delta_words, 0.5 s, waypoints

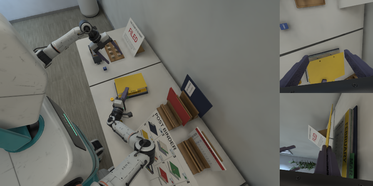R -98 815 518, 24 13 96, 4 99 -14, 1. L -186 701 711, 46 89 -1, 83 -43 35, 102. Base. Camera 887, -1 86 51, 100 1 0

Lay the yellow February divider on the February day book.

R down 16 tipaway 0 close 1 L right 0
